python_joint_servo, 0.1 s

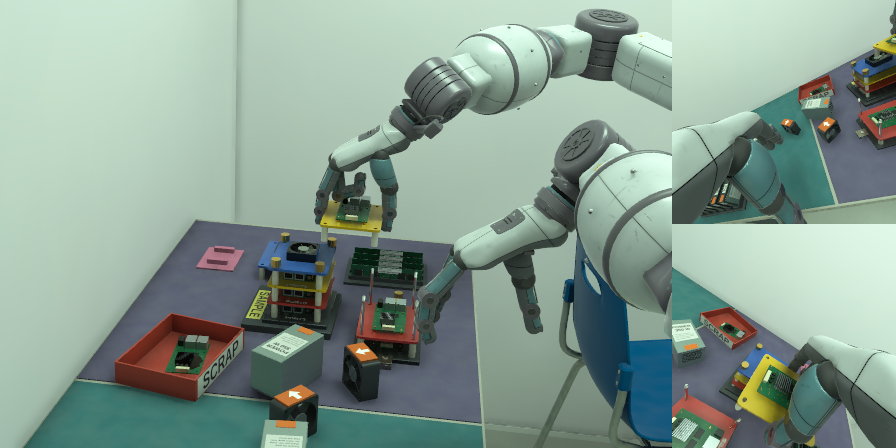R joints -28 108 57 111 65 -62 62, 742 -436 177, 1 0 -100, 96 -26 1, 59, tips 22 5 154, 22 114 155, 9 55 79. L joints 119 29 -83 123 54 -97 90, 641 -50 179, 0 0 -100, -100 0 0, 119, tips 22 14 152, 30 -130 154, 6 -130 154. Torso joints 368. Camera 1000 915 695, -15 -92 -36, -99 15 5
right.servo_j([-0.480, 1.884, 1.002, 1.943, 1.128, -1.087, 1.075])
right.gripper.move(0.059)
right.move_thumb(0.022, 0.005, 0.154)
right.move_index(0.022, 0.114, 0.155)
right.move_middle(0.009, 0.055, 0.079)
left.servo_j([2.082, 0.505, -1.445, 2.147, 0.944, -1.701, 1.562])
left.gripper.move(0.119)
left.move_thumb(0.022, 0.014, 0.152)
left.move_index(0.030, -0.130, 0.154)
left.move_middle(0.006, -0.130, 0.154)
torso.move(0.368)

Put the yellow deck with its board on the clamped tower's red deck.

right.servo_j([-0.491, 1.908, 1.022, 2.040, 1.099, -1.145, 1.187])
right.gripper.move(0.044)
right.move_thumb(0.023, 0.031, 0.153)
right.move_index(0.023, 0.089, 0.156)
left.servo_j([2.082, 0.505, -1.445, 2.148, 0.943, -1.700, 1.562])
